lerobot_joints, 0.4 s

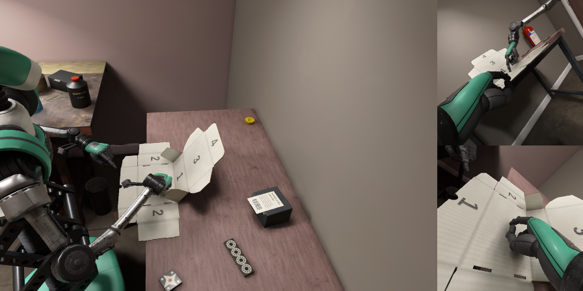R joints 20 48 -30 109 71 -59 -32, 439 -142 863, 4 10 -99, 48 87 11, 0, tips 33 78 94, 29 110 121, 5 40 64, -10 38 58, -22 37 55. L joints -36 40 -4 124 110 -31 -89, 301 116 842, 34 -51 -79, -45 65 -62, 0, tips 33 -78 94, 29 -110 121, 5 -40 64, -10 -38 59, -22 -37 55. Torso joints 299. Base. Camera 202 -972 1805, 40 67 -63, 88 -48 6
{"right_j1.pos": 20.2, "right_j2.pos": 47.6, "right_j3.pos": -29.7, "right_j4.pos": 109.4, "right_j5.pos": 71.1, "right_j6.pos": -58.7, "right_j7.pos": -31.9, "right_grip.pos": 0, "right_thumb_x.pos": 32.6, "right_thumb_y.pos": 78.0, "right_thumb_z.pos": 94.3, "right_index_x.pos": 28.7, "right_index_y.pos": 110.2, "right_index_z.pos": 121.1, "right_middle_x.pos": 5.2, "right_middle_y.pos": 40.1, "right_middle_z.pos": 64.1, "right_ring_x.pos": -9.7, "right_ring_y.pos": 37.5, "right_ring_z.pos": 58.4, "right_little_x.pos": -22.0, "right_little_y.pos": 37.1, "right_little_z.pos": 54.6, "left_j1.pos": -35.6, "left_j2.pos": 40.2, "left_j3.pos": -3.5, "left_j4.pos": 124.3, "left_j5.pos": 109.7, "left_j6.pos": -30.5, "left_j7.pos": -88.7, "left_grip.pos": 0, "left_thumb_x.pos": 32.9, "left_thumb_y.pos": -77.9, "left_thumb_z.pos": 94.0, "left_index_x.pos": 28.6, "left_index_y.pos": -110.1, "left_index_z.pos": 121.5, "left_middle_x.pos": 5.4, "left_middle_y.pos": -40.2, "left_middle_z.pos": 64.2, "left_ring_x.pos": -9.9, "left_ring_y.pos": -37.6, "left_ring_z.pos": 58.6, "left_little_x.pos": -22.2, "left_little_y.pos": -37.4, "left_little_z.pos": 54.8, "t1.pos": 298.9, "forward.pos": 0.0, "left.pos": 0.0, "turn_left.pos": 0.0}

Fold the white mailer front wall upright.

{"right_j1.pos": 21.3, "right_j2.pos": 47.1, "right_j3.pos": -31.7, "right_j4.pos": 108.4, "right_j5.pos": 68.4, "right_j6.pos": -60.8, "right_j7.pos": -30.9, "right_grip.pos": 0, "right_thumb_x.pos": 32.3, "right_thumb_y.pos": 78.1, "right_thumb_z.pos": 94.4, "right_index_x.pos": 25.9, "right_index_y.pos": 87.1, "right_index_z.pos": 126.0, "right_middle_x.pos": 5.1, "right_middle_y.pos": 40.3, "right_middle_z.pos": 64.9, "right_ring_x.pos": -9.7, "right_ring_y.pos": 37.6, "right_ring_z.pos": 58.3, "right_little_x.pos": -22.0, "right_little_y.pos": 37.6, "right_little_z.pos": 55.3, "left_j1.pos": -28.0, "left_j2.pos": 25.9, "left_j3.pos": -8.1, "left_j4.pos": 111.2, "left_j5.pos": 114.5, "left_j6.pos": -37.4, "left_j7.pos": -104.1, "left_grip.pos": 0, "left_thumb_x.pos": 33.0, "left_thumb_y.pos": -77.8, "left_thumb_z.pos": 93.9, "left_index_x.pos": 28.6, "left_index_y.pos": -110.2, "left_index_z.pos": 121.4, "left_middle_x.pos": 5.5, "left_middle_y.pos": -39.9, "left_middle_z.pos": 64.4, "left_ring_x.pos": -10.0, "left_ring_y.pos": -37.7, "left_ring_z.pos": 58.5, "left_little_x.pos": -22.0, "left_little_y.pos": -37.4, "left_little_z.pos": 54.8, "t1.pos": 298.4, "forward.pos": 0.1, "left.pos": -0.1, "turn_left.pos": 0.0}
